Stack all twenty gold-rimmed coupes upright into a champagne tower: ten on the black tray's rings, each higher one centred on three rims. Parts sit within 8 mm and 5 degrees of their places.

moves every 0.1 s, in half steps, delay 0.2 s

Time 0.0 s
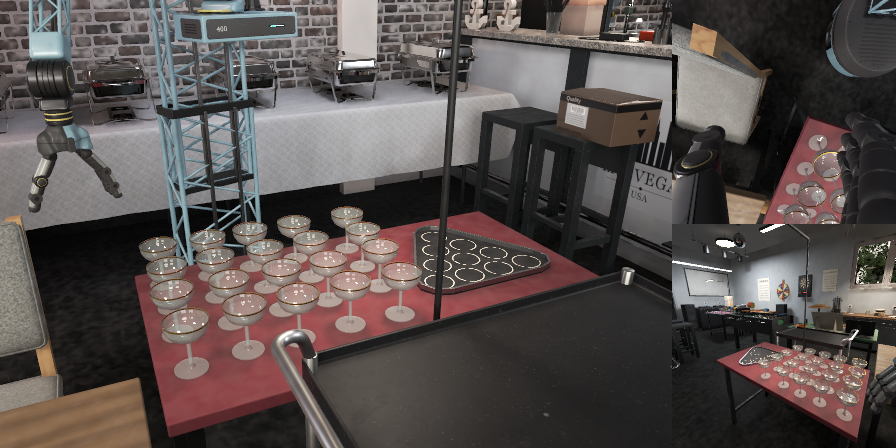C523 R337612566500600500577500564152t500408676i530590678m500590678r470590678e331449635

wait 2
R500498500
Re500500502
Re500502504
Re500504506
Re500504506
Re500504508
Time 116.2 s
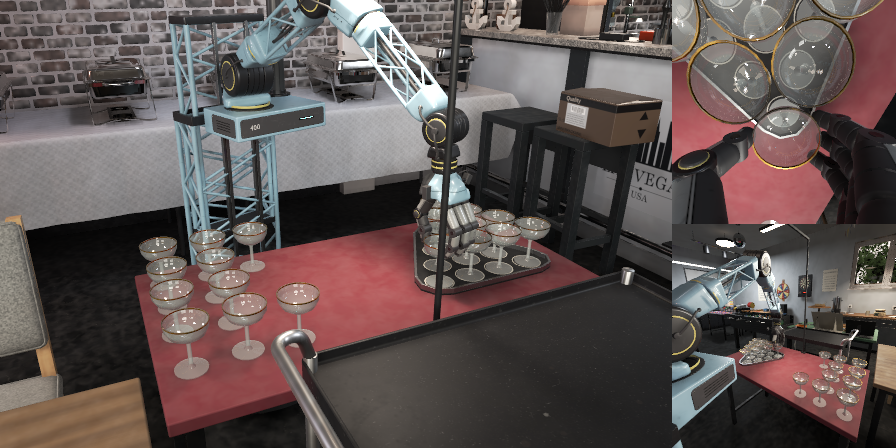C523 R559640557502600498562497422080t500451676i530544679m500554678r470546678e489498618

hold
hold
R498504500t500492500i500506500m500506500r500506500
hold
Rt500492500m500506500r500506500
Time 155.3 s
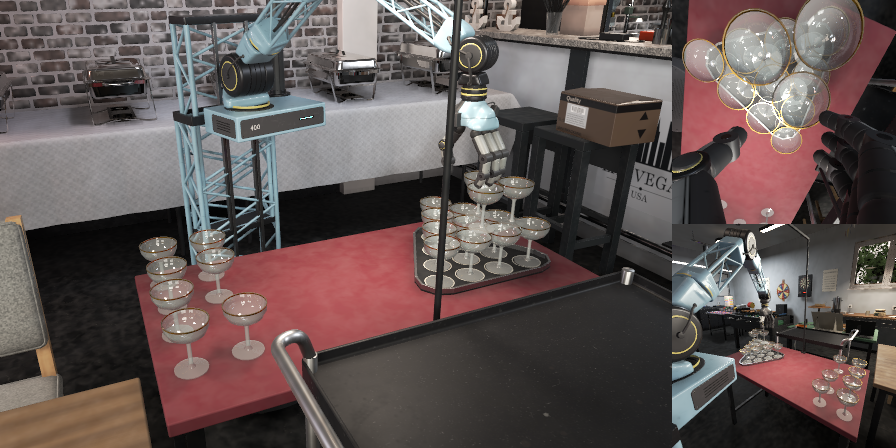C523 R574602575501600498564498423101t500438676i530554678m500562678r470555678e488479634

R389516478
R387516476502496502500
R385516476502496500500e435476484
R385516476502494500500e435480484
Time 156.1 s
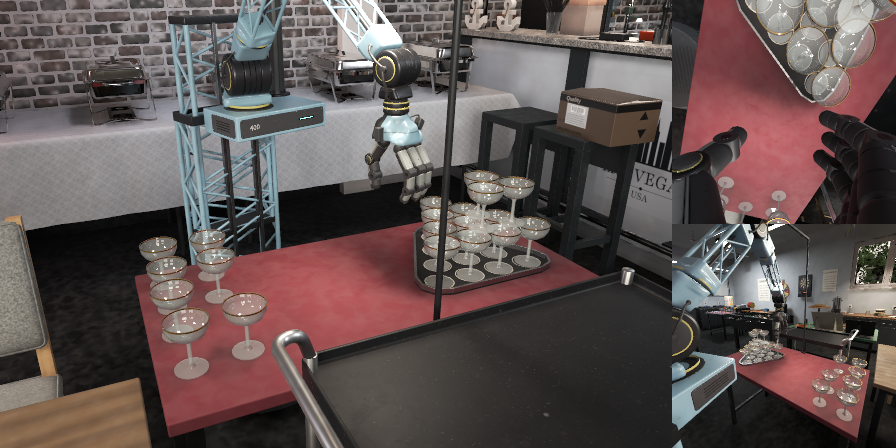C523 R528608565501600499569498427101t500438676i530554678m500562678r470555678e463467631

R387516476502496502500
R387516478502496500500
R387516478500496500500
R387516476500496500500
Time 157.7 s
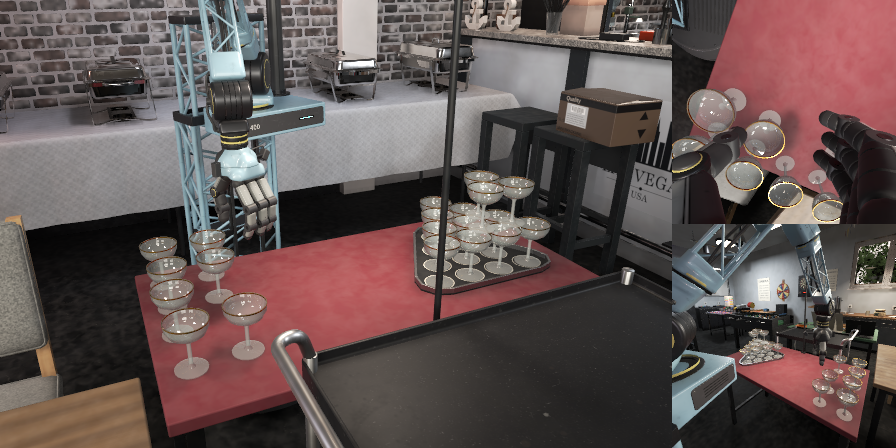C523 R438622546500600500578500437101t500438676i530554678m500562678r470555678e417466621

R468528494500496502500
R484524497500496502500
R494518498500496500500
R496512500500496500500
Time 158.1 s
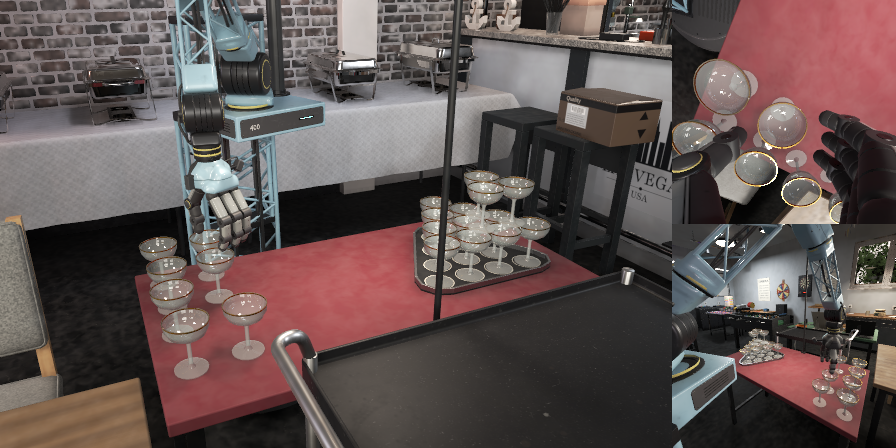C523 R425628543500600500579500439101t500438676i530554678m500562678r470555678e409471618

R498506500
hold
hold
hold
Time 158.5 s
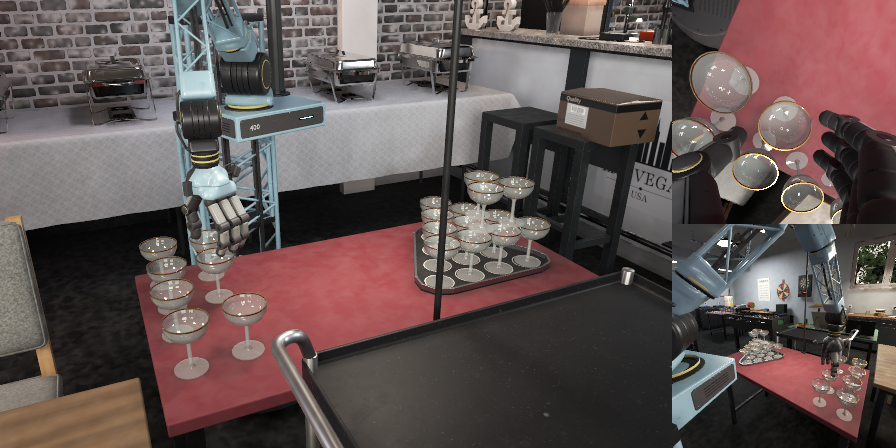C523 R424630543500600500581500441101t500438676i530554678m500562678r470555678e408473616

R502514498
R502528496
R502542496
R500544496
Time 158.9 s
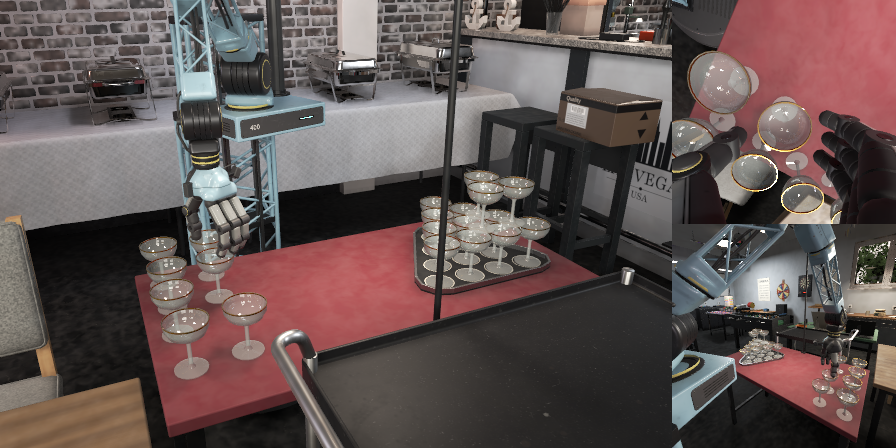C523 R424632543500600500581500441101t500438676i530554678m500562678r470555678e409473616

R500538500
R500526500
R500512502
hold
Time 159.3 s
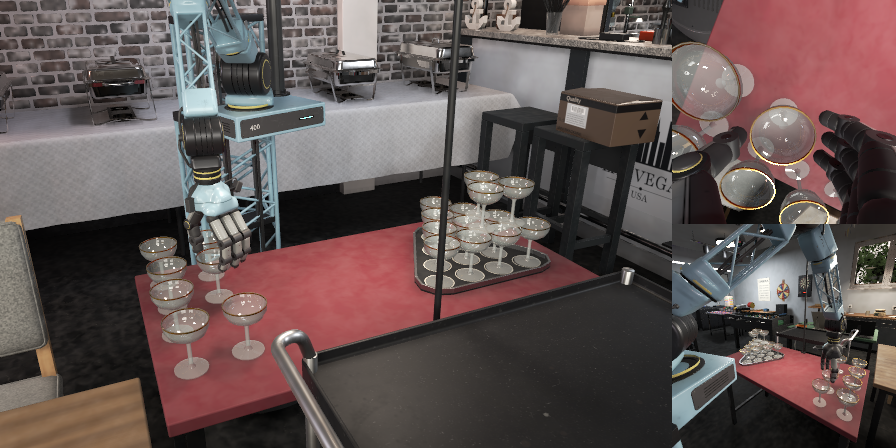C523 R424640542500600500581500441101t500438676i530554678m500562678r470555678e409478611

R500500500
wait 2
Rt500509500i500494500m500494500r500494500
hold
Rt500509500i500494500m500494500r500494500
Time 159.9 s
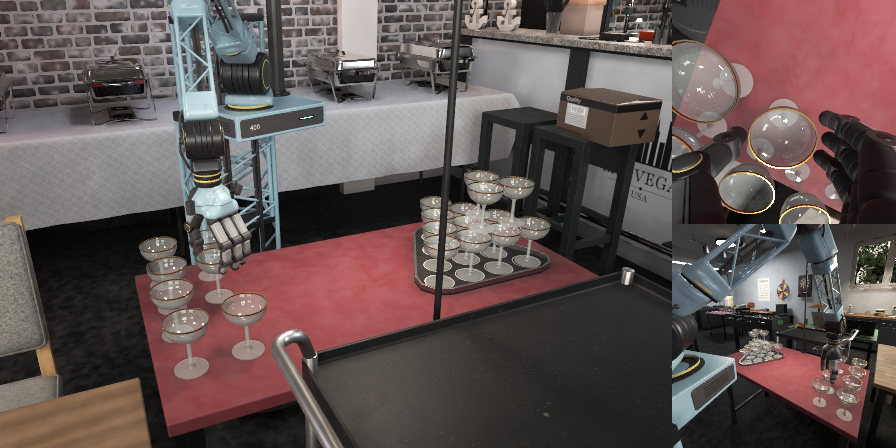C523 R424641542500600500581500441101t500438676i530554678m500562678r470555678e409479610

Rt500509500i500495500m500494500r500495500
Rt500508500i500495500m500494500r500495500
Rt500509500i500496500m500494500r500495500
Rt500509499i500496500m500494500r500495500
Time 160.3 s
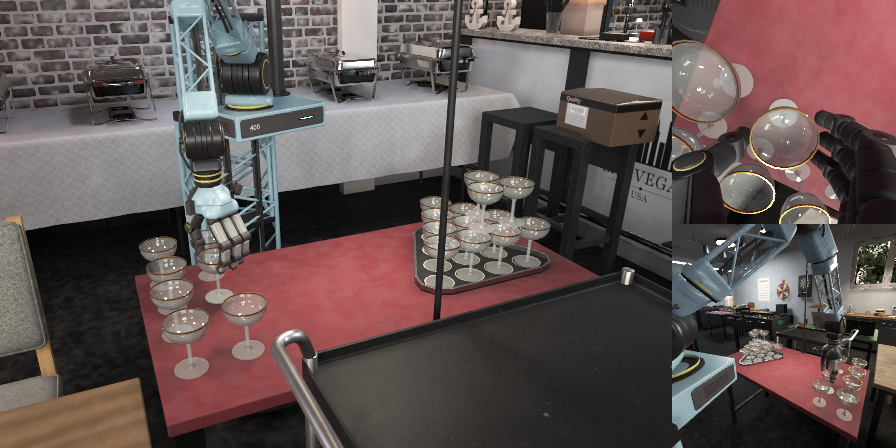C523 R424641542500600500581500441085t500446676i530548678m500555678r470548678e409479610

Ri500496500r500495500
Rt500509499i500496500
Ri500496500
hold
Ri500497500
hold
R500494500
R500482500
R508464502500502500500
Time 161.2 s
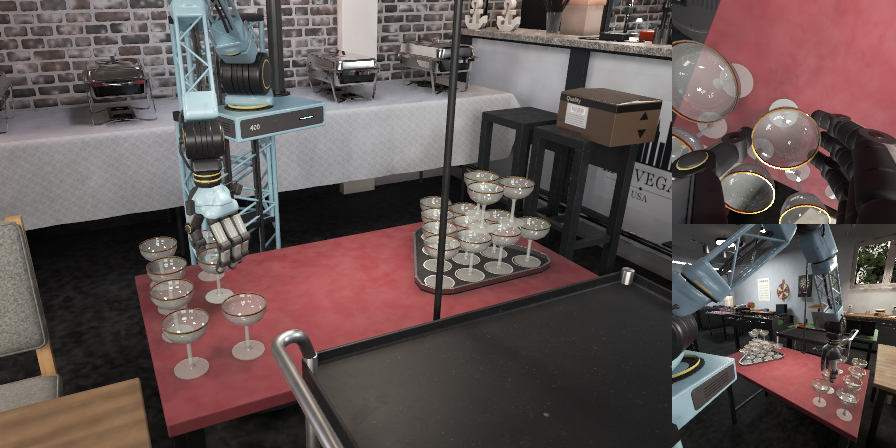C523 R424641542500600500581500441081t500450676i530544678m500554678r470546678e409479610

R522448509500504500500
R547446517500512500500
R575454524500522500500
R596466531500528500500
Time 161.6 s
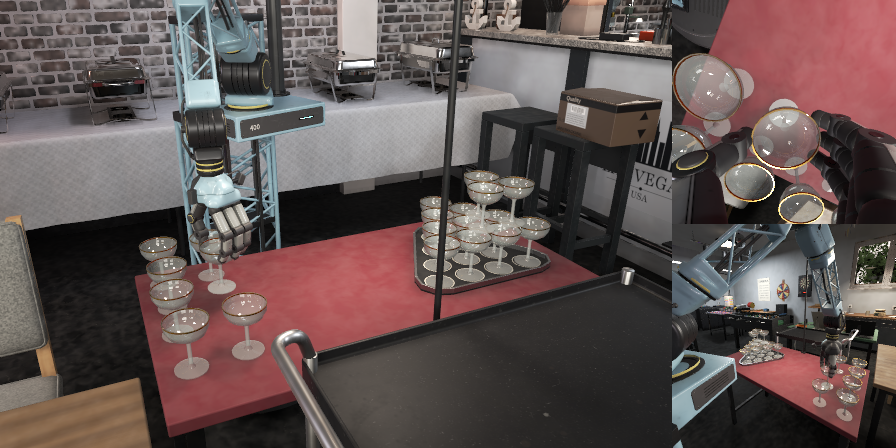C523 R427634543500600500580500440081t500450676i530544678m500554678r470546678e410475614

R608472536500530500500
R610474538500530500500
R612476538502528500500
R612474536502528500500
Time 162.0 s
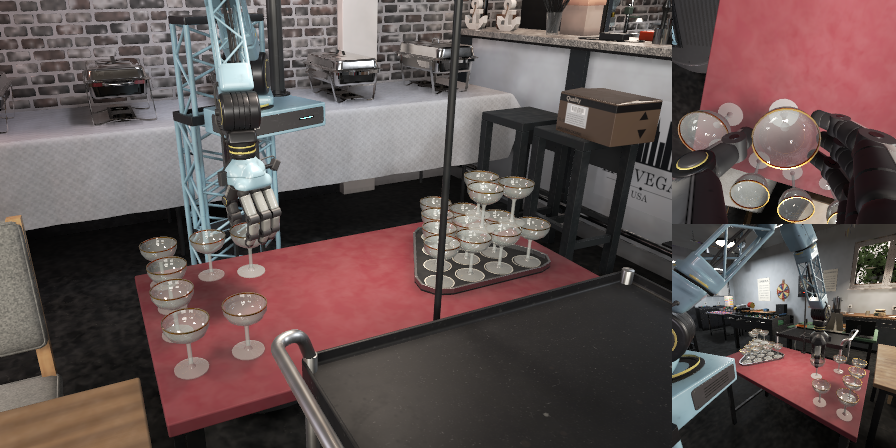C523 R446627550500600500566500425081t500450676i530544678m500554678r470546678e423468619

R612476538500530500500
R612476538500530500500
R612476538500528500500e562488529
R610476536500528500500
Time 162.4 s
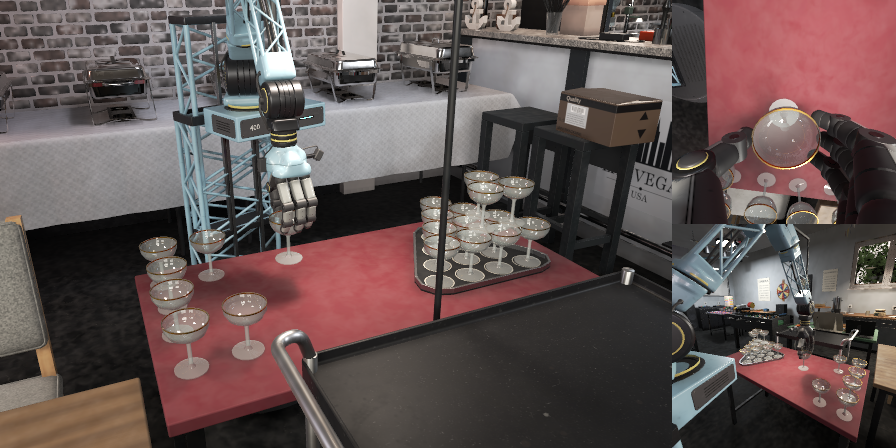C523 R469622558500600500549500413081t500450676i530544678m500554678r470546678e438464625

R610476536500530500500
R612476538500530498500
R612476538500528498500
R610476536500528498500
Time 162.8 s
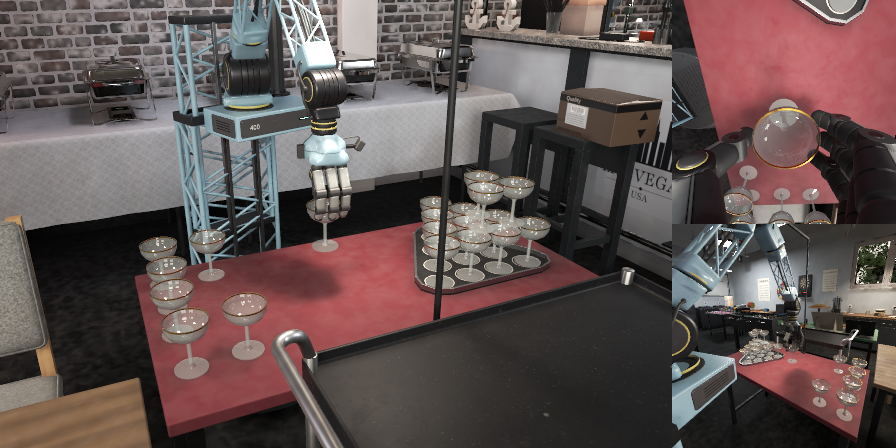C523 R492617565499600500530500404081t500450676i530544678m500554678r470546678e452462632

R610476536500530500500
R612478538500530500500
R610476538500528500500
R612476538500528498500
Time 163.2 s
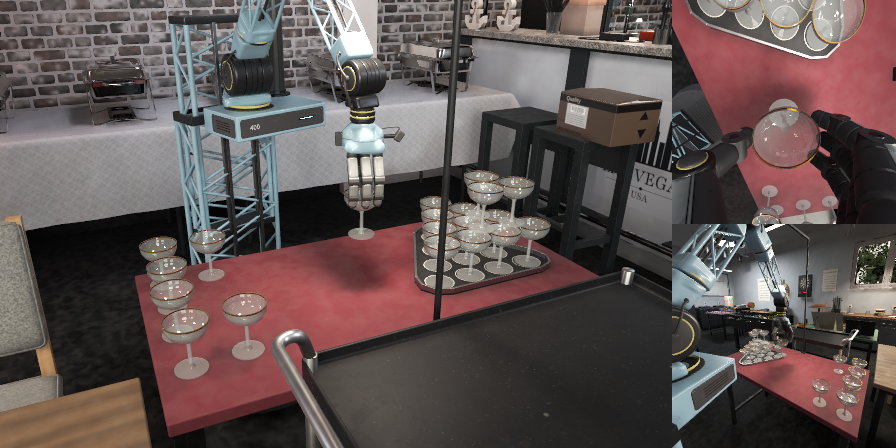C523 R514613573500600500509500400081t500450676i530544678m500554678r470546678e464462638

R610476538500530500500
R612476536500530500500
R612476536500530500500
R608478536500528498500
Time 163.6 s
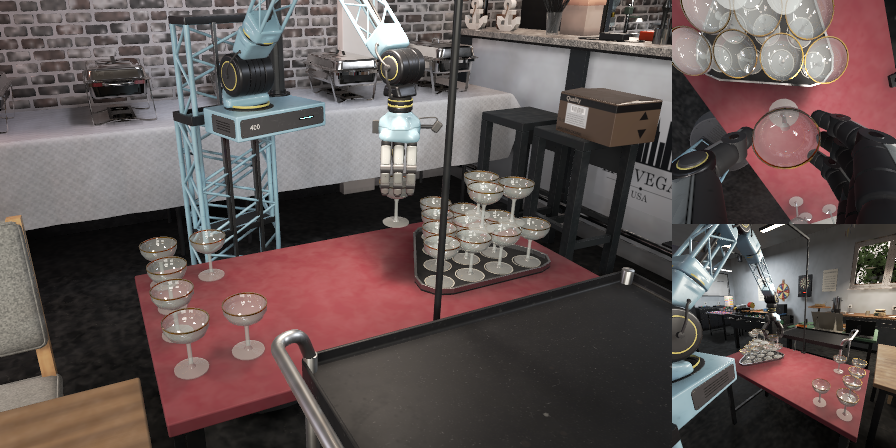C523 R537608580500600500488500401081t500450676i530544678m500554678r470546678e476463645

R602480536500528498500e549518523
R590486531500524500500e543520518
R575492524500516500500e539520512
R555502517e530518508
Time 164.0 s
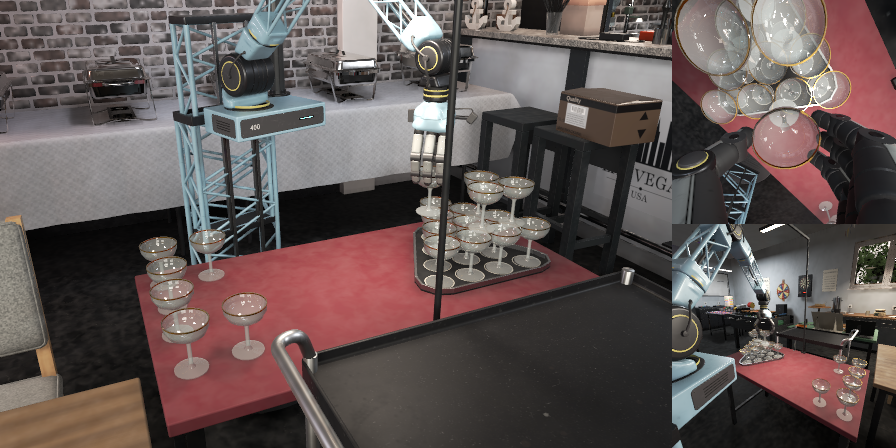C523 R558604588500600500468500405081t500450676i530544678m500554678r470546678e488467651

R533510512498502498500e520514501
R516516505
R506512502
R502508500
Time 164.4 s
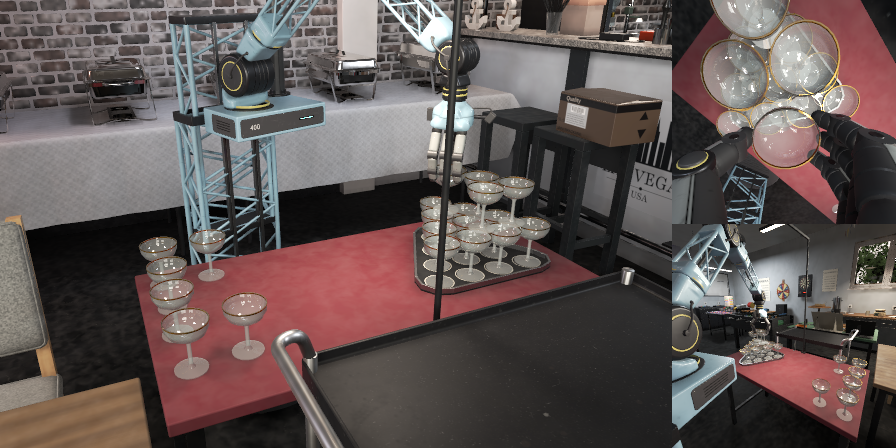C523 R568605591500600500463500407081t500450676i530544678m500554678r470546678e494471652

hold
R498500500
hold
hold
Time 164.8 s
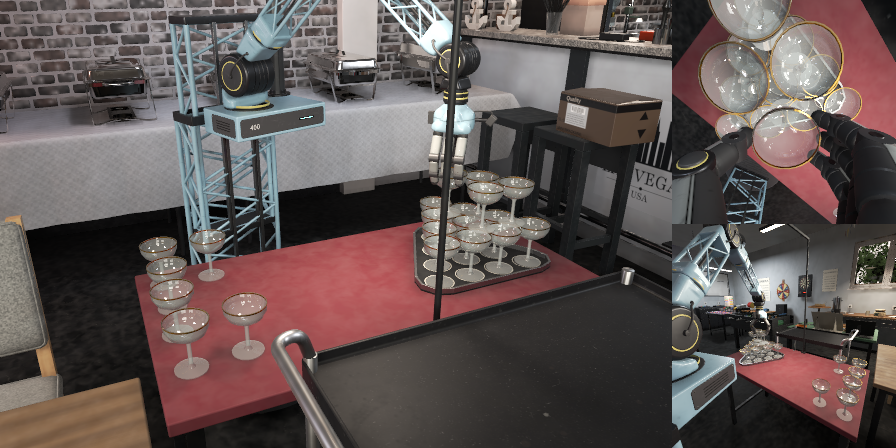C523 R569607591500600500463500407081t500450676i530544678m500554678r470546678e495472652

hold
R502502500500502502500
R504506502498502502500
R508514502498500502500
R506518502498500502500
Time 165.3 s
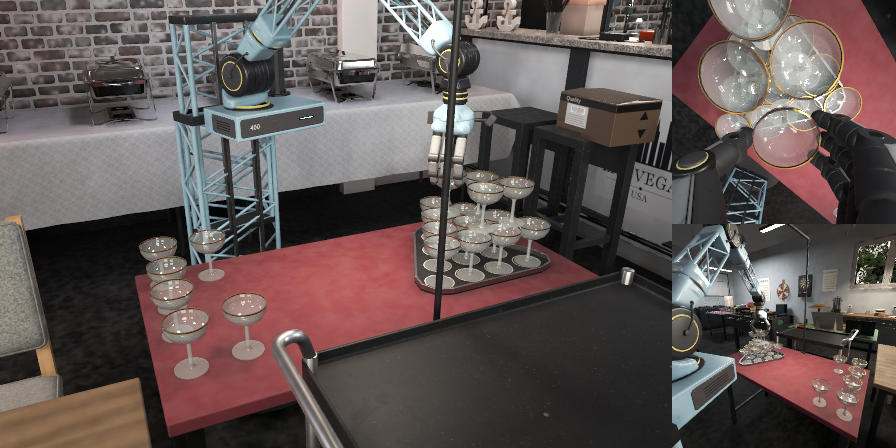C523 R569607591500600500463499407081t500450676i530544678m500554678r470546678e495472652

R504520500498500502500
R504518500
R502514500
R500510500
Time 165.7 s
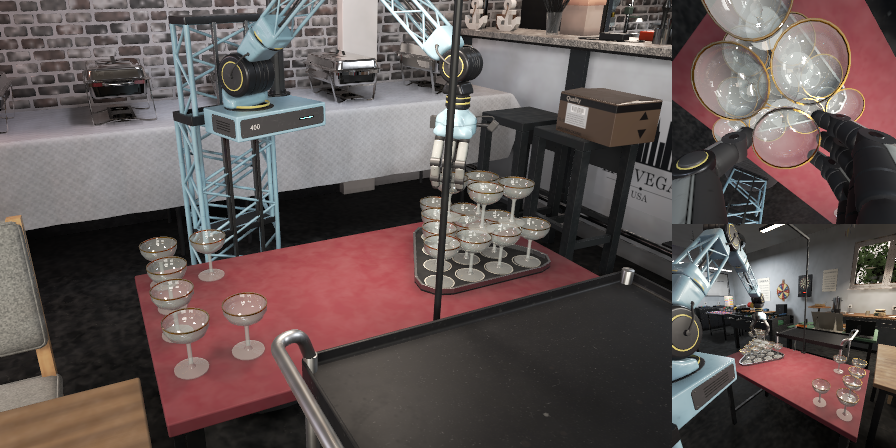C523 R570610591498600498462498407081t500450676i530544678m500554678r470546678e498474652

hold
R498502500
hold
hold
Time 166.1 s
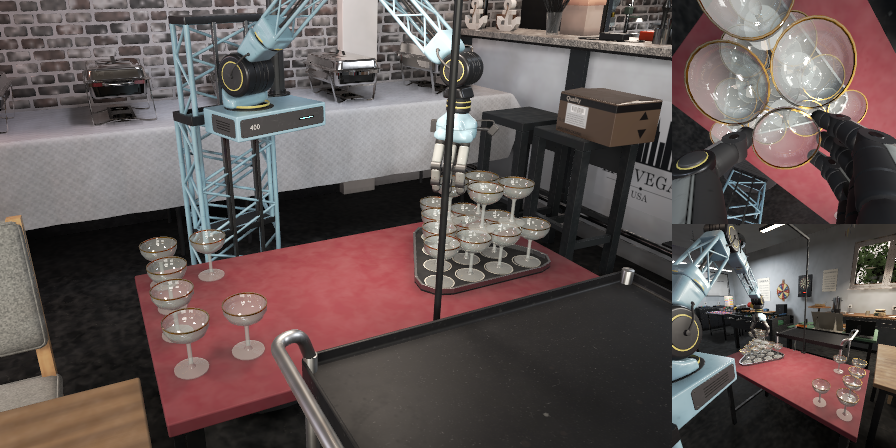C523 R570612591498600498462497407081t500450676i530543678m500554678r470546678e499475652

Rt500492500i500506500m500506500r500506500
hold
Rt500492500m500506500
Rt500492499i500506500m500506499r500506500
R500500500t500494500i500505500m500504500r500504500
Ri500505500m500502500
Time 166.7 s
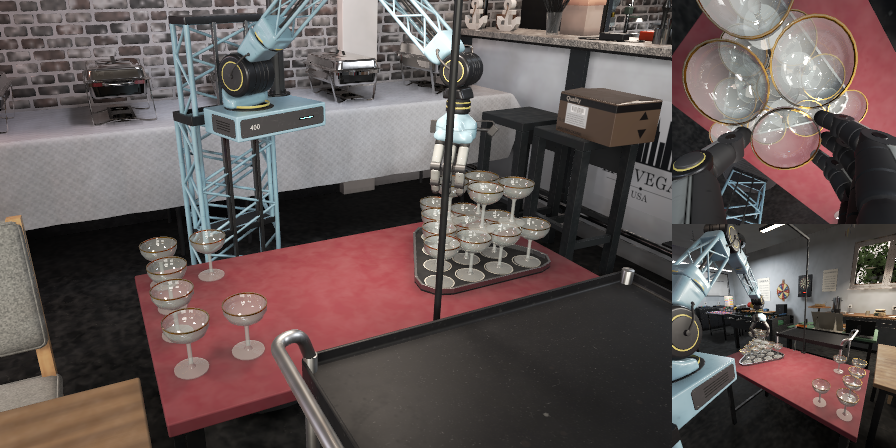C523 R570613591498600498463497407092t500443676i530548678m500560678r470551679e499475652

hold
hold
Rt500499500
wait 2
R500488500
R498474500
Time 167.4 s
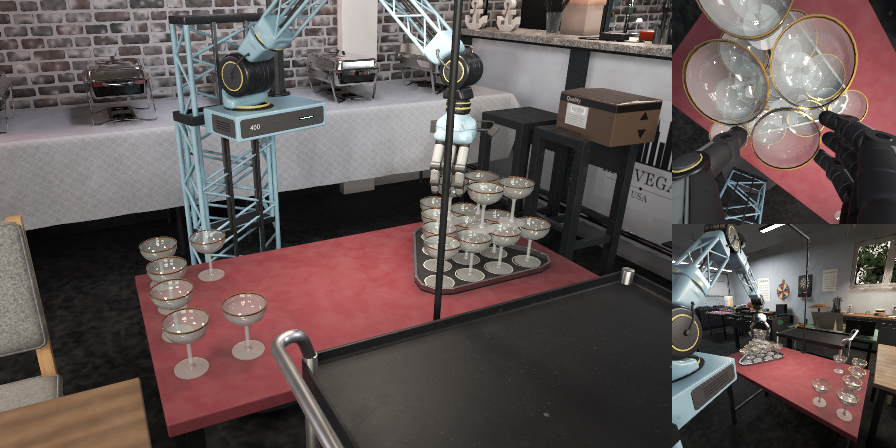C523 R570613591498600498462497407102t500438676i530554678m500563678r470555679e499475652

R492454494500498500500
R481446485500494500500
R460458464502486500500
R437478446502480500500
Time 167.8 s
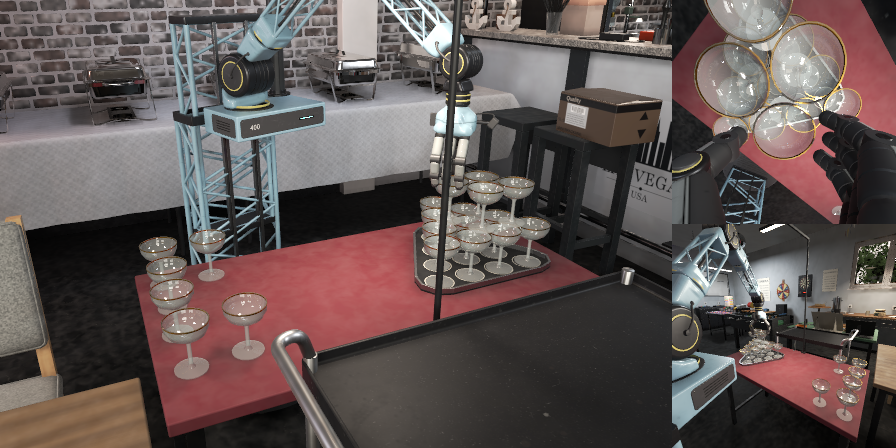C523 R570607591498600498463497407102t500437676i530554678m500563678r470555679e497473653

R420498432502476500500
R414508427500476500500
R414516427500476500500
R414520427502476500500
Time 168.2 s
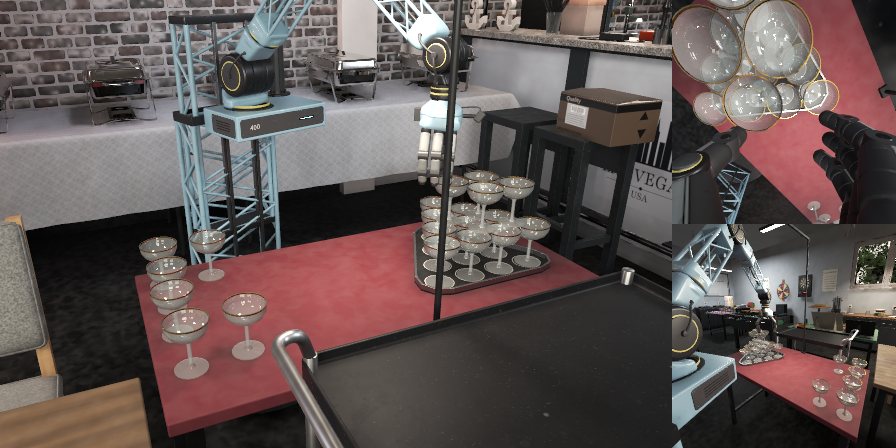C523 R557603580499600498477498403102t500437676i530554678m500563678r470555679e489469649

R412520425502478500500
R410520423500478500500
R410518423500476502500
R412518425500476502500
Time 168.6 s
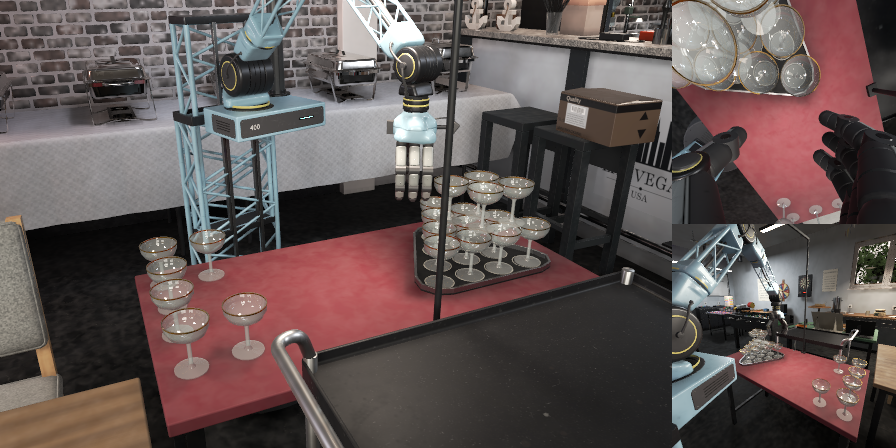C523 R539607565499600499493499400102t500437676i530554678m500563678r470555679e480470639

R414520427500478500500
R412522427500478500500e447518447
R412520425500476500500
R412518425500476500500
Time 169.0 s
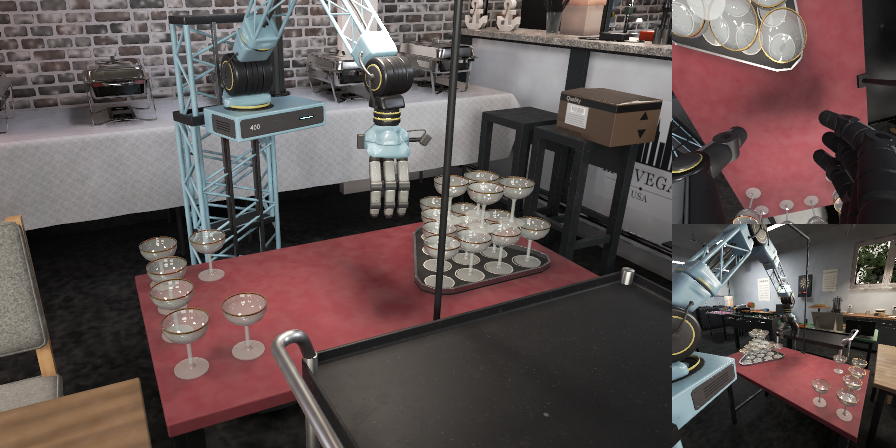C523 R521611549499600499510499401102t500437676i530554678m500563678r470555679e472472629

R412520427500476500500
R412520427500478500500
R412520425500478500500
R412520425500478500500
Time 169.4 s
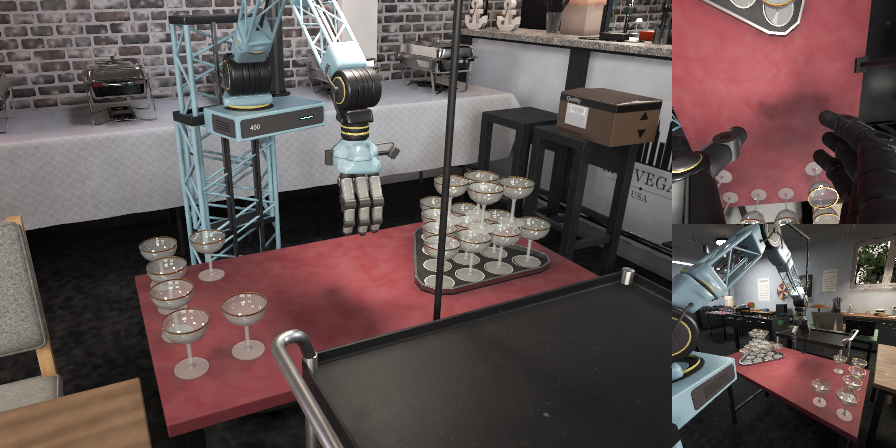C523 R503615534499600499527500404102t500437676i530554678m500563678r470555679e461477619

R414520425500476500500
R412520425500476500500
R412520425500476500500
R412520425498478500500
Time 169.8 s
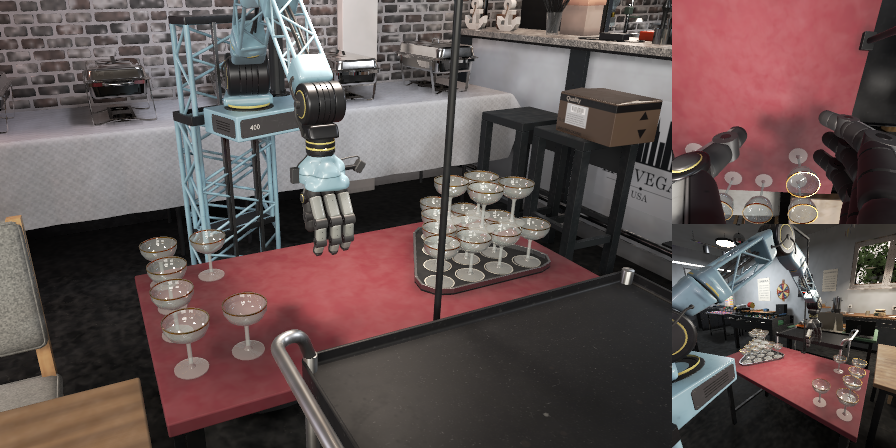C523 R486619519499600500543500410102t500437676i530554678m500563678r470555678e451484609

R414520427498478500500
R414520427500476500500
R418518431500476500500
R423520436498476500500
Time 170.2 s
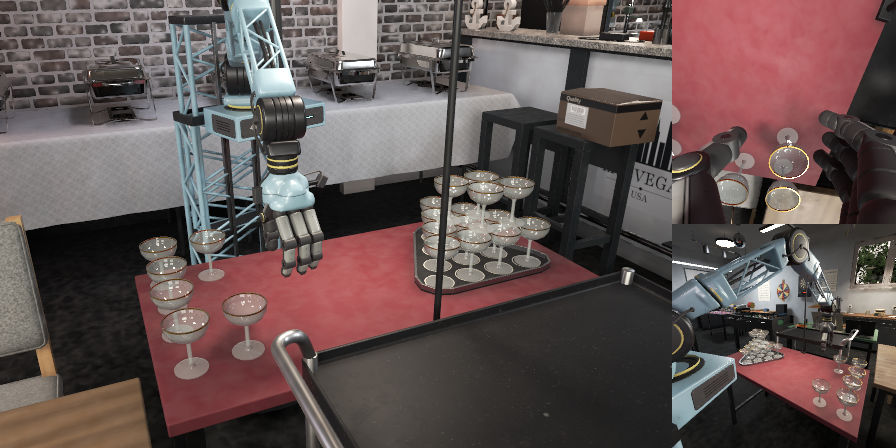C523 R468623504499600500557500418102t500437676i530554678m500563678r470555678e440493600

R437520446498478500500
R450520459500478500500
R467518472500476500500
R479516483498476500500
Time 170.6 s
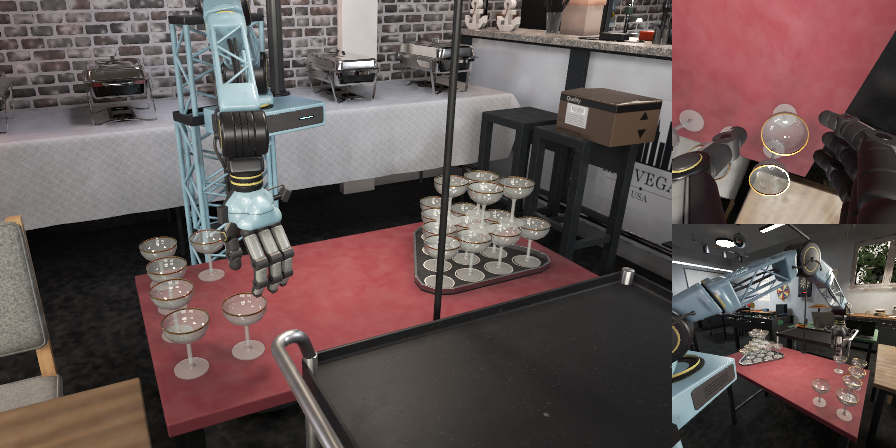C523 R453627491500600500570501429102t500437676i530554678m500563678r470555678e431504593

R492512492498480500500
R496510496500486500500
R498506498500492500500
hold
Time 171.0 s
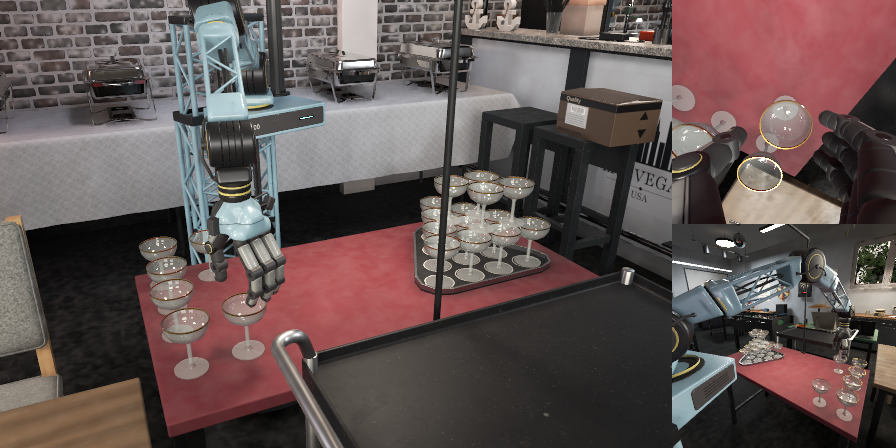C523 R450630488500600500580500440102t500437676i530554678m500563678r470555678e427510590

hold
hold
hold
R502514500
R506528498
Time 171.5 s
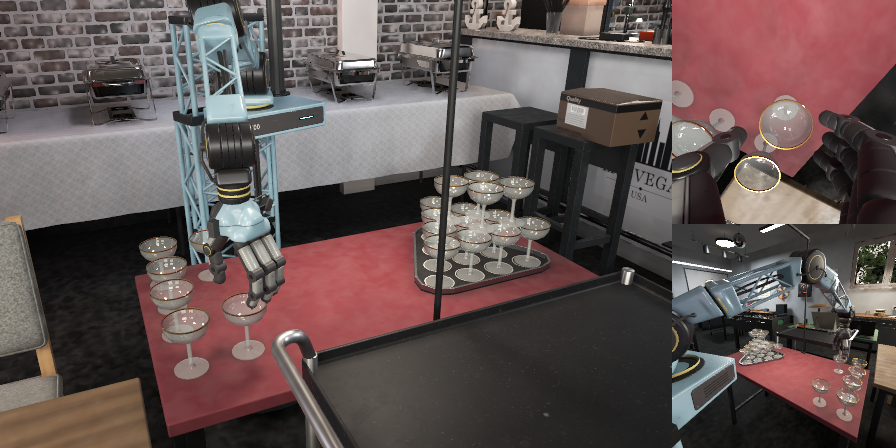C523 R449630488500600500582500442102t500437676i530554678m500563678r470555678e427511590

R506542496
R504544496
R500538500
R500526500
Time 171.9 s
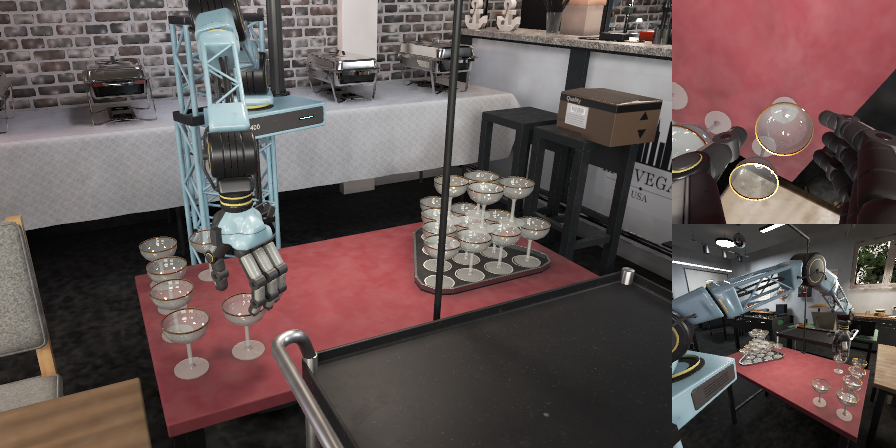C523 R450635487500600500582500442102t500437676i530554678m500563678r470555678e428514589

R500512500
hold
hold
hold
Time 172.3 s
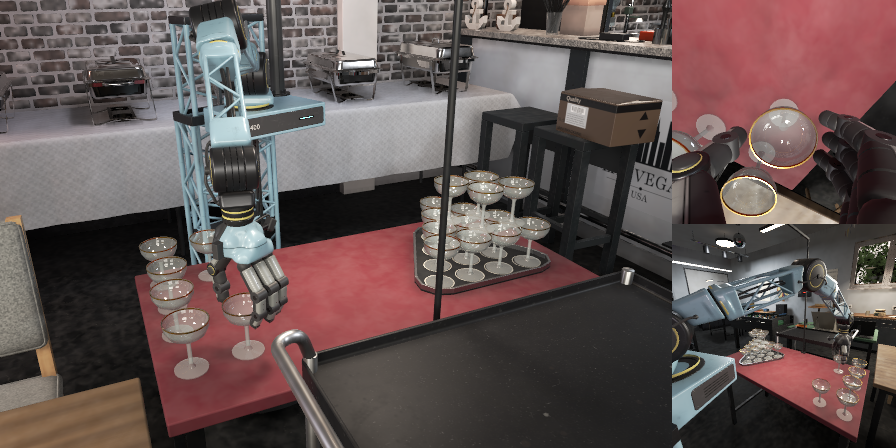C523 R450641487500600500582500442102t500437676i530554678m500563678r470555678e428518587

Rt500509500i500494500m500494500r500494500
hold
Rt500509500i500494500m500494500r500494500
Rt500509500i500494500m500494500r500494500
Rt500508500i500495500m500494500r500494500
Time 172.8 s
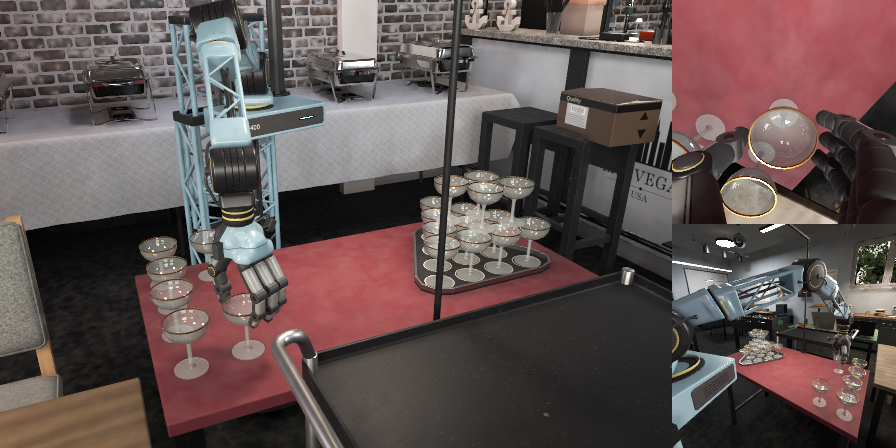C523 R450641487500600500582500442091t500444676i530550678m500558678r470550678e428518587

Rt500508500i500495500m500494500r500495500
Rt500509500i500495500m500494500r500495500
Ri500494500r500494500
Rt500509499i500495499
Rr500495499
Rr500496499
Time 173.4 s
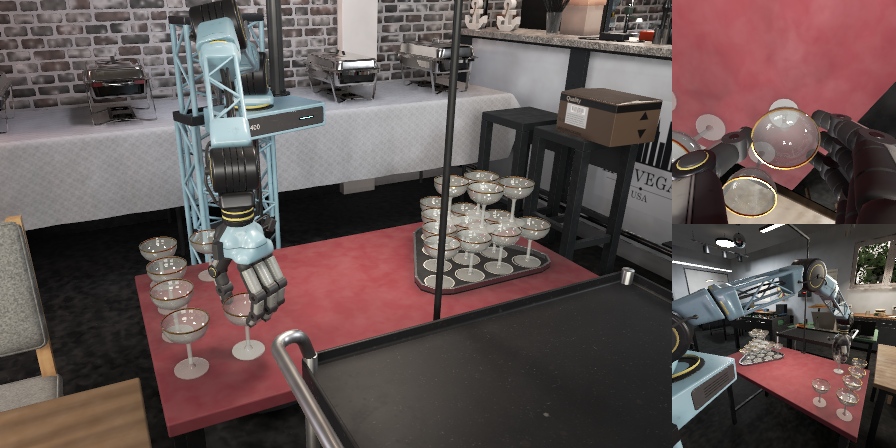C523 R450641487500600500582500442081t500450676i530544678m500554678r470544678e428518587

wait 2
R500486500
R502472502500498500500
R509452511500496500500e491466512
R521440523500494500500e495450520
R540438542500488500500e506432530
R559444561500482500500
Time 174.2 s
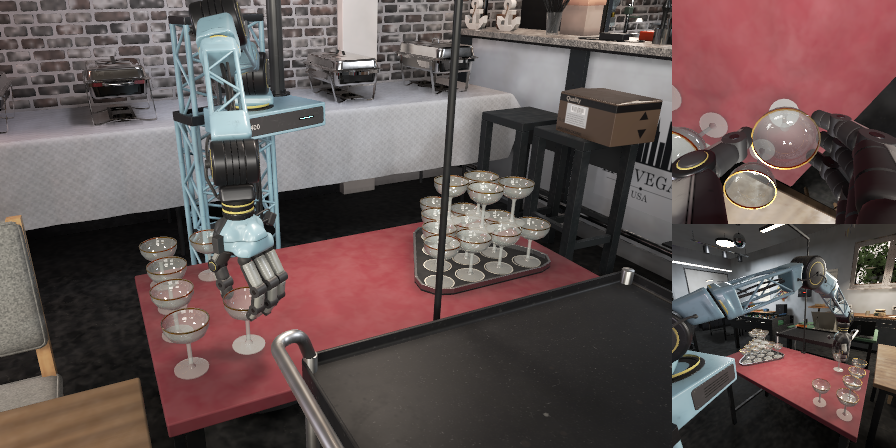C523 R451637488500600500582500443081t500450676i530544678m500554678r470544678e428514588

R572450574502480500500
R576454578502480500500
R578458580502478500500
R576458580500478500500
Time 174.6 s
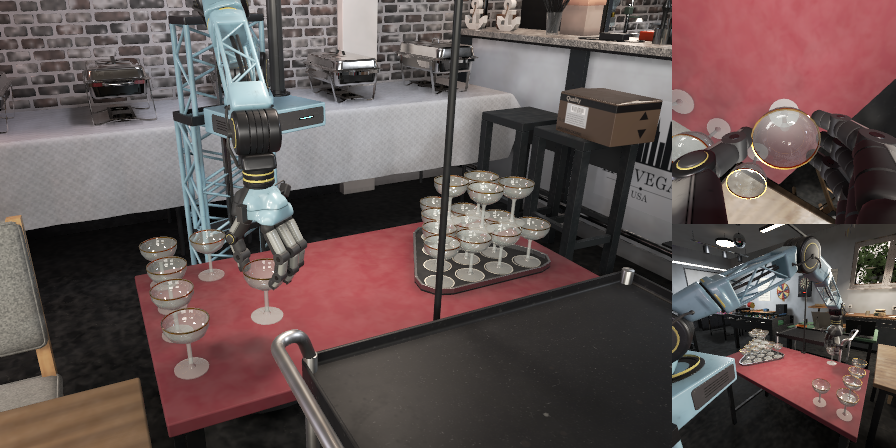C523 R461625499500600499588500452081t500450676i530544678m500554678r470544678e430499595

R576458580502478500500
R576458580502480500500
R578458580502480500500
R576458580502480500500
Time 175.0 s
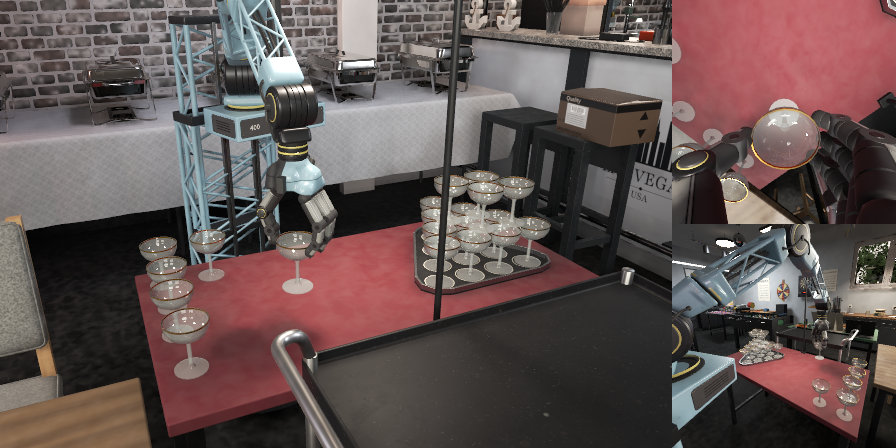C523 R477617515500600499594500466081t500450676i530544678m500554678r470544678e435486605

R576458580502478500500
R576458578502478500500
R576458578502478500500
R576458580502480498500e516466539
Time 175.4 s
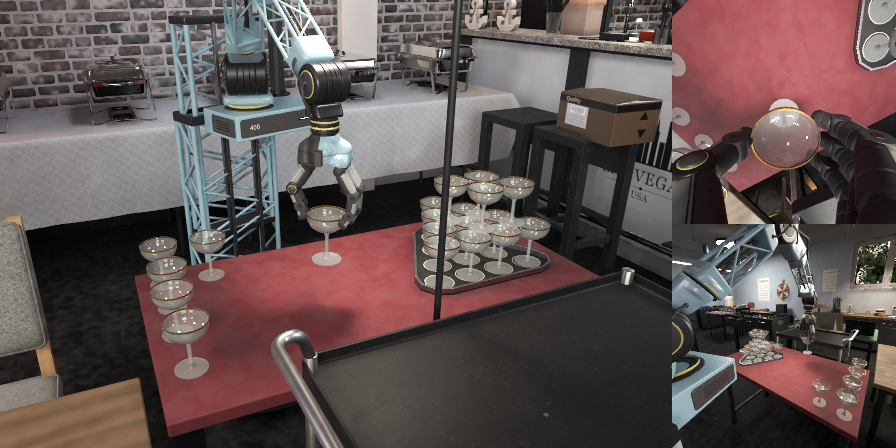C523 R492609532500600500598500481081t500450676i530544678m500554678r470544678e441476614

R576460580502480498500e514468537
R576458580500478500500e518470537
R576458580500478500500
R576458580502478500500
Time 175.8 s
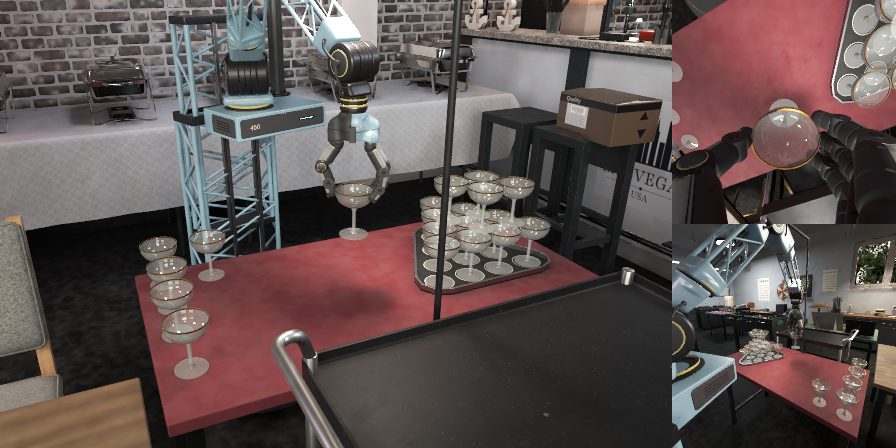C523 R508601548500600500600500495081t500450676i530544678m500554678r470544678e445468622

R576458578502480500500
R576458578502480500500
R576460580500480500500
R576460580500478500500
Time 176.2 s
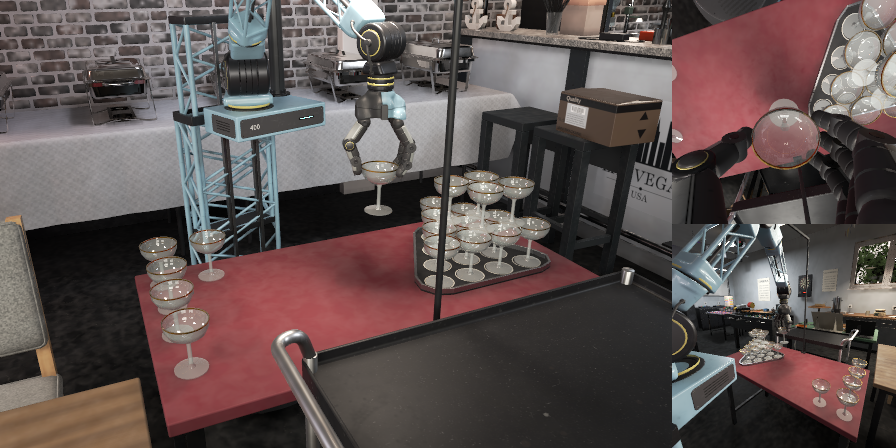C523 R523592564500600500599500511081t500450676i530544678m500554678r470544678e449463630

R576460580502478500500
R578462580502478500500
R578464580500480500500
R578468582500480498500
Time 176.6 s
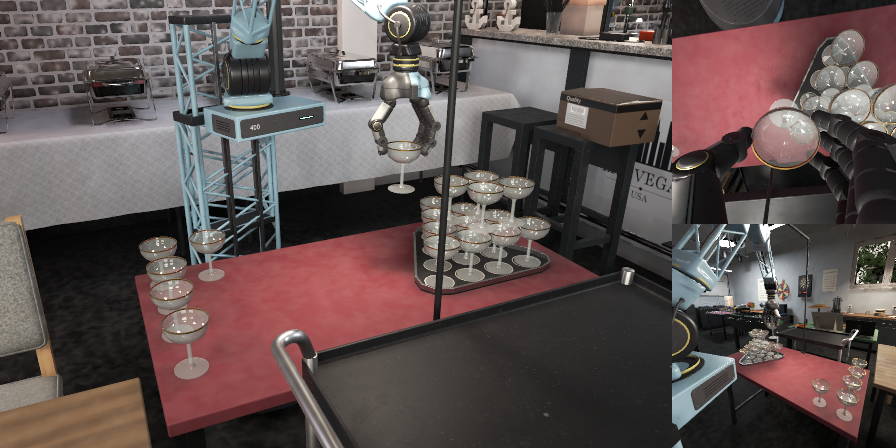C523 R538584580500600500597500526081t500450676i530544678m500554678r470544678e455459637

R578476584502478500500
R578484582502478500500
R580498582500478500500
R574512578500480498500e540516500
